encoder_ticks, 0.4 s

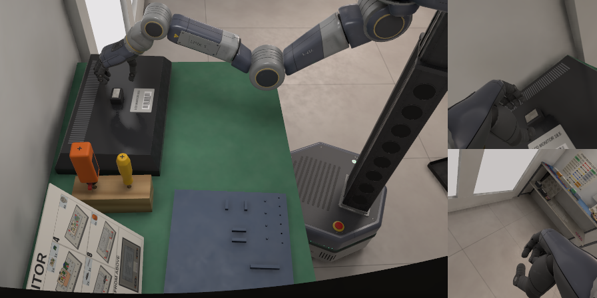R joints 42 49 6 52 -2 -64 -4, 533 -634 77, 0 0 -100, 73 -69 0, 4, tips 18 33 106, 18 61 108, 7 43 74, -10 40 66, -22 39 60. L joints 20 58 -4 50 3 -68 2, 703 401 155, 6 0 -100, -94 -33 -6, 51, tips 15 -14 125, 22 -79 126, 3 -80 126, -13 -80 122, -28 -82 109. Torso joints 619. Base. Camera 146 1099 935, 19 -58 -79, -93 -37 4
2530,2608,2114,2642,2024,1319,2005,4,18,33,106,18,61,108,7,43,74,-10,40,66,-22,39,60,2281,2709,2001,2620,2083,1277,2075,51,15,-14,125,22,-79,126,3,-80,126,-13,-80,122,-28,-82,109,619,0,0,2048

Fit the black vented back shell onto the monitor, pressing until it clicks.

2530,2608,2114,2642,2024,1319,2005,4,18,33,106,18,61,108,7,43,74,-10,40,66,-22,39,60,2292,2473,2010,3027,2150,1229,2010,51,15,-14,125,22,-80,126,3,-80,125,-13,-80,122,-28,-82,109,619,0,0,2048
